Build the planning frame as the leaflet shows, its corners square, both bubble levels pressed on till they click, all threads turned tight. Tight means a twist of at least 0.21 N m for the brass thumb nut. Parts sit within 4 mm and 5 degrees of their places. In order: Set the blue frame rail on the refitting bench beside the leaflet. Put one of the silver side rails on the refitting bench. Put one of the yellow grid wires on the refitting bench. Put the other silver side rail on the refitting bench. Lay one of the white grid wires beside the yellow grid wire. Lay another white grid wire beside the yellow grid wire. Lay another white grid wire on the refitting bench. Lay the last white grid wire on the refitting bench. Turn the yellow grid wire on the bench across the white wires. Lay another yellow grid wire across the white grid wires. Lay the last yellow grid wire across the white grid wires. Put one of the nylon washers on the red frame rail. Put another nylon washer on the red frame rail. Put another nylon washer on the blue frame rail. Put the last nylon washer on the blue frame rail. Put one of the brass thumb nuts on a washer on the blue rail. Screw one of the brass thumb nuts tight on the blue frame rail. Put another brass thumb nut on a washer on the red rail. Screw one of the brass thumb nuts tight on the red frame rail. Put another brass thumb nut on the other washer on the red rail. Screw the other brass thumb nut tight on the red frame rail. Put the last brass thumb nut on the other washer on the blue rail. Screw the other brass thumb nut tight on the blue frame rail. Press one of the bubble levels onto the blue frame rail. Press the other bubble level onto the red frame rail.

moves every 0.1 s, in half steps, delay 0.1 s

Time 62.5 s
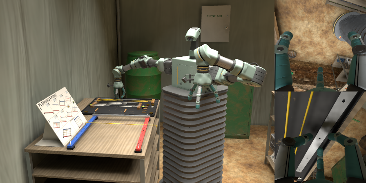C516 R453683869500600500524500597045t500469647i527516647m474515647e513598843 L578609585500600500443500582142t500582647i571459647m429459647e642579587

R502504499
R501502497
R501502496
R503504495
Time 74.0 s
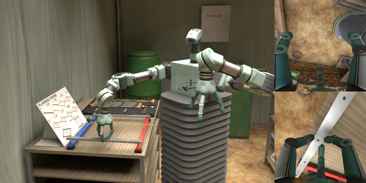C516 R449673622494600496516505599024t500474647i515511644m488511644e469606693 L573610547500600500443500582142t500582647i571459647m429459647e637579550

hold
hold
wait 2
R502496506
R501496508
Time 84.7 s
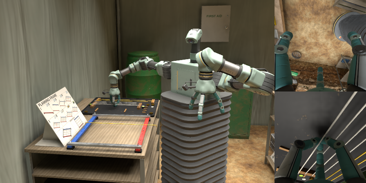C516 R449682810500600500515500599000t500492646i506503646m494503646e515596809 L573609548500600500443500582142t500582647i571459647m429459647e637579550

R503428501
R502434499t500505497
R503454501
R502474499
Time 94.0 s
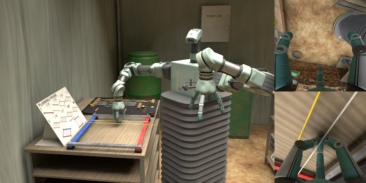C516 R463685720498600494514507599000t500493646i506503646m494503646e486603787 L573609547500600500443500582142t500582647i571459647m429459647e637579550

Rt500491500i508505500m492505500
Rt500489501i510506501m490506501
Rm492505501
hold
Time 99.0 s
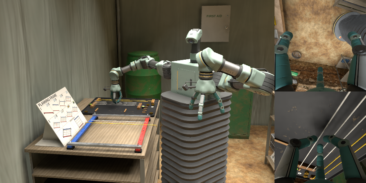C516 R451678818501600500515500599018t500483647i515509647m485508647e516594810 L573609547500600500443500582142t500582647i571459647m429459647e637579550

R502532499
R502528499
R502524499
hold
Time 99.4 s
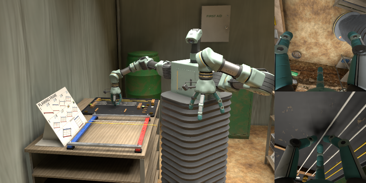C516 R451683819500600500515500599018t500483647i515509647m485508647e514595809 L573609547500600500443500582142t500582647i571459647m429459647e637579550

hold
hold
Rt500504500i496497500m504498500
Rt500505500i495497500m505498500
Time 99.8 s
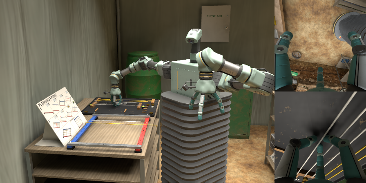C516 R451685819500600500515500599018t500483647i514509647m485508647e514596809 L573609548500600500443500582142t500582647i571459647m429459647e637579550

Rt500505500i495497500m505497500
Rt500505500i495497500m505497500
Rt500505500i495497500m505497500
Rt500505500i495497500m505497500
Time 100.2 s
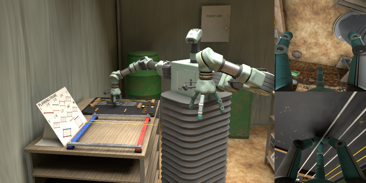C516 R451685819500600500515500599003t500490647i508505647m492505647e514596809 L573609547500600500443500582142t500582647i571459647m429459647e637579550

Rt500501500i498499499m502499499
R502492499t500504497i494497496m506497496
R502484499t500506496i492495494m508495494
R502470499
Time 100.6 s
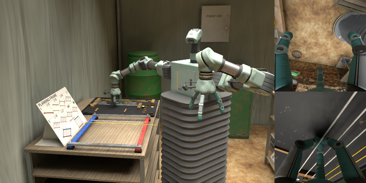C516 R450684818500600500515500599000t500491646i506504647m493504647e514596809 L573609548500600500443500582142t500582647i571459647m429459647e637579550

R504458501t500506498i492496496m508496496
R503442501i492496496e520496510
R504432501e521488508
R502428499t500505497e520492508
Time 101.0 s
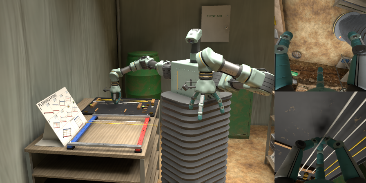C516 R451678819500600500515500599000t500493646i506503647m494503646e516595810 L573609548500600500443500582142t500582647i571459647m429459647e637579550

R502434499e512488505
R502454499e507488502
R502474499e500492500
hold
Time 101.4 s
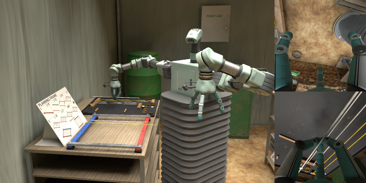C516 R451669819500600500515500599000t500493646i506503647m494503647e518593811 L573609548500600500443500582142t500582647i571459647m429459647e637579550

hold
hold
R505496475
R506496448
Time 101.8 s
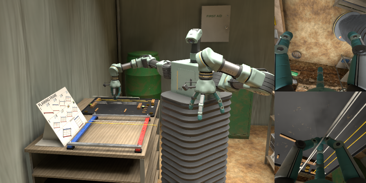C516 R451668819500600500515500599000t500493646i506503647m494503647e518592811 L573609548500600500443500582142t500582647i571459647m429459647e637579550

R509496411
R512494387
R513494363e493506498
R513494353
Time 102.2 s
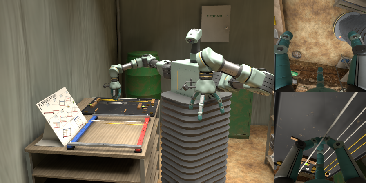C516 R451668805500600500515500599000t500493646i506503647m494503647e519592811 L573609548500600500443500582142t500582647i571459647m429459647e637579550

R515494344
R515494344
R516494341
R515494344
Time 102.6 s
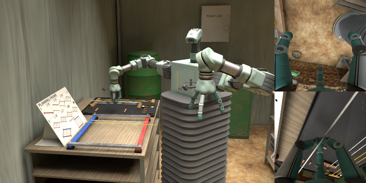C516 R453668780500600501515499599000t500493646i506503647m494503647e516593810 L573609547500600500443500582142t500582647i571459647m429459647e637579550

R515494344
R515494344
R515494344
R517494343
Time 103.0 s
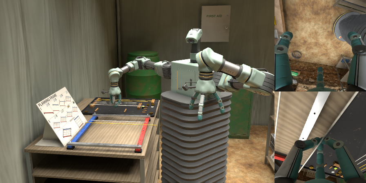C516 R455667755500600501515499599000t500493646i506503647m494503647e506595804 L573609547500600500443500582142t500582647i571459647m429459647e637579550

R517494343
R515496344498498501500
R515496344e405522402
R515496344e408520391
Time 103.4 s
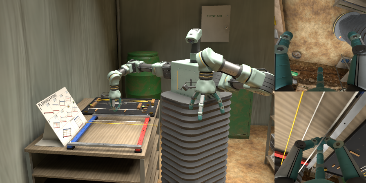C516 R457667729500600500514500599000t500493646i506503647m494503647e491599793 L573609547500600500443500582142t500582647i571459647m429459647e637579550

R515498350e412512383
R514506361e424520382
R511522385e440520398
R508534409e457530413
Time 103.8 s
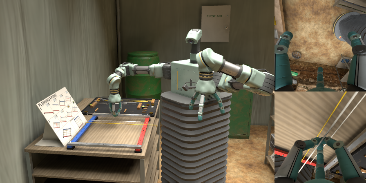C516 R459668705500600500514500599000t500493646i506503647m494503647e477601775 L573610547500600500443500582142t500582647i571459647m429459647e637579550

R506550441e474532439
R506556467e486530463
R505550488e494524483
R503540497e499524490
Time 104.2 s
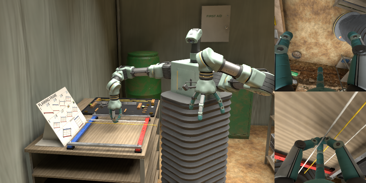C516 R459675695500600500514500599000t500493646i506503647m494503647e471606764 L573609547500600500443500582142t500582647i571459647m429459647e637578550

R500522500e499516492
hold
hold
hold
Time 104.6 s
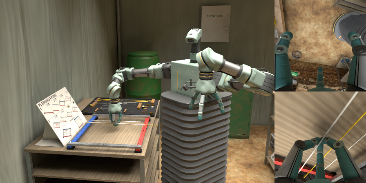C516 R459680695500600500514500599000t500493646i506503647m494503647e471609763 L573609547500600500443500582142t500582647i571459647m429459647e637579550

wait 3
R501498504
hold
R501498504
hold
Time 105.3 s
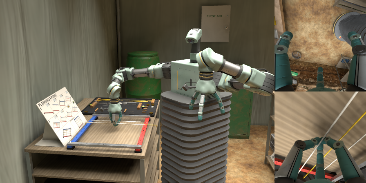C516 R459680695500600500514500599000t500493646i506503647m494503647e471609763 L573610547500600500443500582142t500582647i571459647m429459647e637579550

hold
R501498504
R501500504
R499504504
R499508503499500498500
R499512503
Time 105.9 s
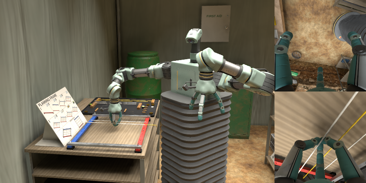C516 R459680695500600500514500599000t500493646i506503647m494503647e471609764 L573610547500600500443500582142t500582647i571459647m429459647e637579550

R501512502
R503514503
R501514504
R501512504
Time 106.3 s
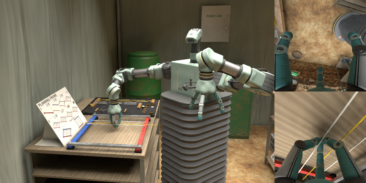C516 R459682695501600500514500599000t500493646i506503647m494503647e471610764 L573610547500600500443500582142t500582647i571459647m429459647e637579550

R501510504
hold
hold
hold
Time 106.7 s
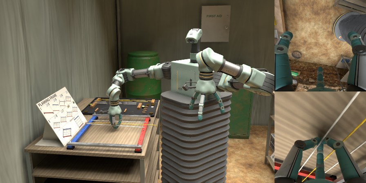C516 R459684696501600500514500599000t500492646i506503647m494503647e472611764 L573610547500600500443500582142t500582647i571459647m429459647e637579550

hold
R501492502
R501486502
R501478502
R503474501t500503499i495497498m505498498
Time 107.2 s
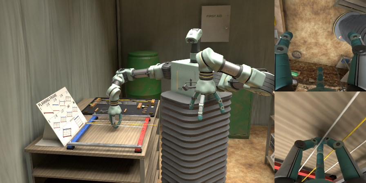C516 R459684696501600500514500599000t500492646i506503647m494503647e472610764 L573610547500600500443500582142t500582647i571459647m429459647e637579550

R503474501t500506497i491495495m508496495
R503476501
hold
R501490502
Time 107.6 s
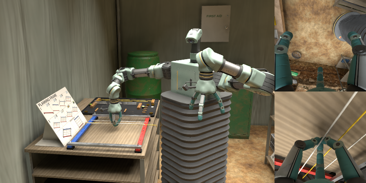C516 R459680696501600500514500599000t500492646i506503647m494503646e472609764 L573610547500600500443500582142t500582647i571459647m429459647e637579550

hold
hold
hold
R503498501501498502500
R502500499
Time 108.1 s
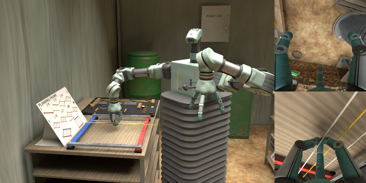C516 R459679696501600500514500599000t500492646i506503647m494503646e472608764 L573610547500600500443500582142t500582647i571459647m429459647e637579550

hold
R502502499
R503500501501500502500
R503500501
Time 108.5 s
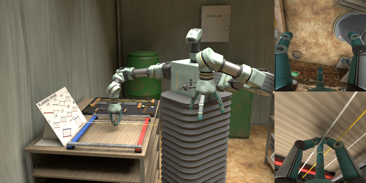C516 R459680696500600500513500599000t500492646i506503647m494503646e471609764 L573610547500600500443500582142t500582647i571459647m429459647e637579550

hold
hold
R501498502
R501500502
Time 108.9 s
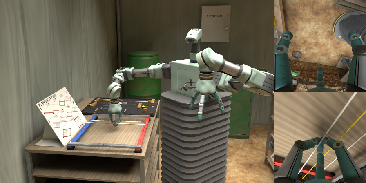C516 R459680696500600500513500599000t500492646i506503647m494503646e471609764 L573610547500600500443500582142t500582647i571459647m429459647e637579550

R501504502
R501506502
R501510502
R501512502
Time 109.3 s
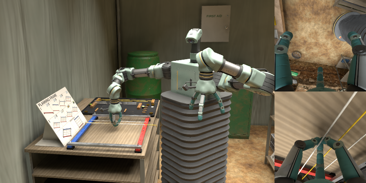C516 R459681696500600500513500599000t500492646i506503647m494503646e471609764 L573610547500600500443500582142t500582647i571459647m429459647e637579550

R503514501
R503514501
R503512501
R501510502
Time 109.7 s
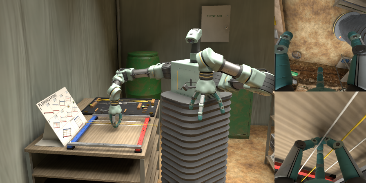C516 R459683696500600500513500599000t500492646i506503647m494503646e471610764 L573610547500600500443500582142t500582647i571459647m429459647e637579550

R501506502
hold
hold
hold
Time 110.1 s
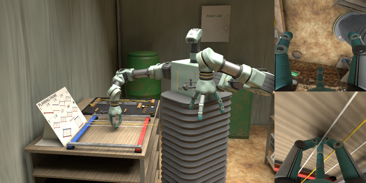C516 R459685696500600500513500599000t500492646i506503647m494503646e472611763 L573610547500600500443500582142t500582647i571459647m429459647e637579550

Ri492496495
Rt500502498i496498496m504498497
Rt500494500i504503499m496503499
Rt500489500i510506500m491506500
Rt500490501m491506501
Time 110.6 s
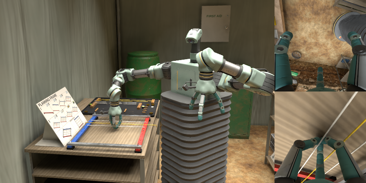C516 R459685696500600500513500599001t500491646i507504646m493504646e472611763 L573610547500600500443500582142t500582647i571459647m429459647e637579550

Ri507504501m493504501
hold
hold
hold
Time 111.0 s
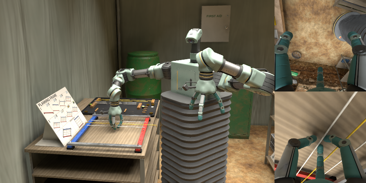C516 R459685696499600500513500599022t500481647i516509647m484510647e472611763 L573610547500600500443500582142t500582647i571459647m429459647e637579550

R501498504
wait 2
R503496503
R503486503
R501472504
R502450506
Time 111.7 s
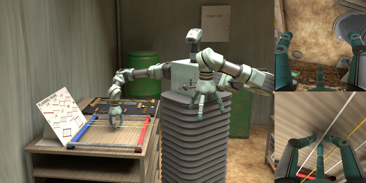C516 R459685696500600500513500599022t500481647i516509647m484510647e472611764 L573610547500600500443500582142t500582647i571459647m429459647e637579550

R501434510t500501500i499500500
R501424529t500504498i495497498m504497498
R498428553t500502500i499499500m502499500
R497444587t500503499i497498499m504498499
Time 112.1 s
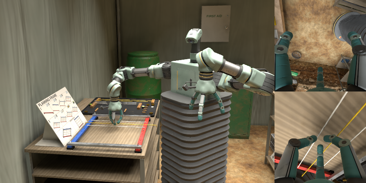C516 R459676698499600500513500599019t500482646i515509646m484509646e472607766 L573610547500600500443500582142t500582647i571459647m429459647e637579550

R493462616500502500500t500505498i494496497m506497497
R492480639t500499501i501501501m499501501
R490490652
R490496659
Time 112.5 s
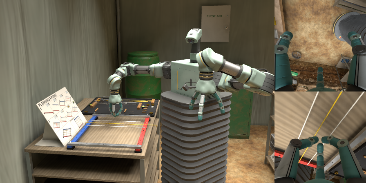C516 R458668713499600500514500599010t500486645i511506645m489507645e480601780 L573610547500600500443500582142t500582647i571459647m429459647e637579550

R491498661t500499500
R492498662
R494498662
R492498662e591478565
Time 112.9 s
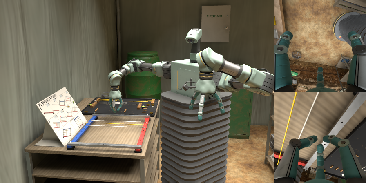C516 R457668739499600500514500599018t500483647i515509647m486509647e496597797 L573609547500600500443500582142t500582647i571459647m429459647e637579550

R492496662e583484555
R492498662e578488546
R493496660
R493498660
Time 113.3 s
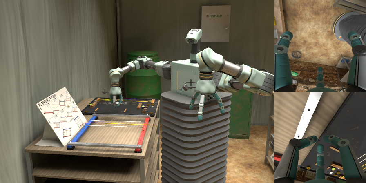C516 R455668765500600500514500599018t500483646i515509647m485509647e510594807 L573609547500600500443500582142t500582647i571459647m429459647e637579550

R493498660500500500500
R492498662
R492498662e522496510
R492498658e510502505
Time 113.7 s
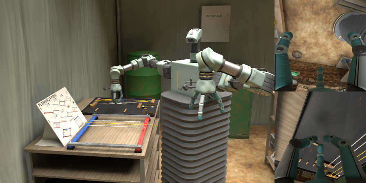C516 R454668791500600500514500599018t500483646i515509647m485509647e519591811 L573609547500600500443500582142t500582647i571459647m429459647e637579550

R492502652e498510501
R493510635
R495520613
R497530581
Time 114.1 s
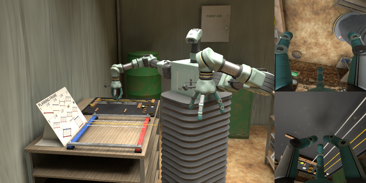C516 R452669816500600499514501599018t500483646i515509647m485509647e520592812 L573609548500600500443500582142t500582647i571459647m429459647e637579550

R500532552502502499500
R502524527
hold
hold
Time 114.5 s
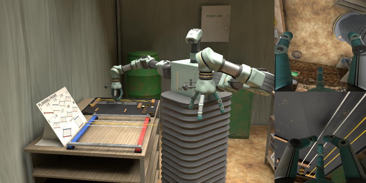C516 R452674827500600500515500599018t500483646i515509647m485509647e517594810 L573609548500600500443500582142t500582647i571459647m429459647e637579550

R502498499
hold
hold
R502504499
R502514499
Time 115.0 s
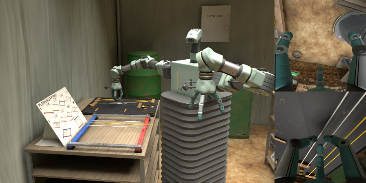C516 R452675827500600500515500599018t500483646i515509647m485509647e517594810 L573609548500600500443500582142t500582647i571459647m429459647e637579550

R502524499
R502530499
R502532499
R502532499
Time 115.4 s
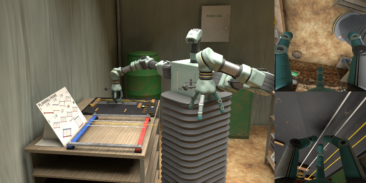C516 R452679827500600500515500599018t500483646i515509647m485509647e515595809 L573609547500600500443500582142t500582647i571459647m429459647e637579550

R502528499
R502524499
R502514499
hold
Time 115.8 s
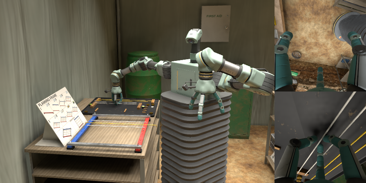C516 R452684827500600500515500599018t500483646i515509647m485509647e513596809 L573609548500600500443500582142t500582647i571459647m429459647e637579550

hold
Rt500504500i496497500m504498500
Rt500505500i495497500m504497500
Rt500505500i495497500m505497500
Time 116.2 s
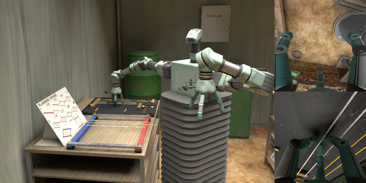C516 R452685827500600500515500599014t500485647i513508647m487508647e513597808 L573609548500600500443500582142t500582647i571459647m429459647e637579550

Rt500505500i495497499m505497499
Rt500505500i495497499m505497499
Rt500505500i495497500m505497500
Rt500500499i496497500
